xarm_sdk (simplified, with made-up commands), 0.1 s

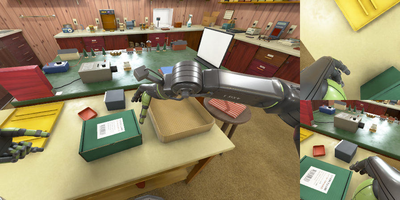R 382 110 211, -21 40 -89, 88 47 0, 96, tips 15 -12 123, 21 101 126, 4 106 125, -12 106 122, -28 103 103. L 224 409 154, 38 -68 -62, 30 -54 78, 47, tips 15 -4 124, 15 -89 125, 6 -43 75, -10 -40 66, -21 -39 60. Base. Head 10 41. Camera 103 16 509, 74 12 -66, 17 -99 0
right.set_servo_cartesian([381.7, 109.9, 210.9, -179.9, -26.9, 117.7])
right.set_gripper_position(850)
right.move_thumb(15.1, -11.9, 123.1)
right.move_index(21.0, 101.4, 125.6)
right.move_middle(3.8, 106.2, 125.4)
right.move_ring(-12.5, 106.2, 122.1)
right.move_little(-27.6, 102.9, 103.0)
left.set_servo_cartesian([224.2, 409.4, 153.7, 128.3, 0.1, 29.3])
left.set_gripper_position(414)
left.move_thumb(15.1, -4.5, 124.0)
left.move_index(15.2, -89.0, 125.2)
left.move_middle(6.3, -43.4, 74.6)
left.move_ring(-9.7, -39.8, 65.9)
left.move_little(-21.1, -38.7, 59.8)
base.move(0.0, 0.0, 0.0)
head.move(9.6, 41.2)

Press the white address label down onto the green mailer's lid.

finish()
